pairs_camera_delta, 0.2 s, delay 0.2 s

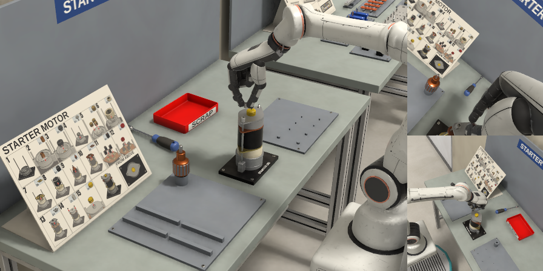R 121 -97 1846, 0 86 52, -89 -23 39, 0, tips 21 54 176, 23 80 178, 9 64 89, -15 61 80, -31 59 72. Base. Camera 1109, 0 -86 -51

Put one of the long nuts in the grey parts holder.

position x=-50 y=+44 z=-71 rotation rx=-0.3 ry=+1.0 rz=+0.9 thumb thumb_x=+2 thumb_y=+11 thumb_z=-4 index index_x=+2 index_y=-11 index_z=-4 middle middle_x=+0 middle_y=+0 middle_z=+0 ring ring_x=+0 ring_y=+1 ring_z=+0 little little_x=+1 little_y=+0 little_z=+0 | base forward=+0 left=+0 turn_left=+0.0
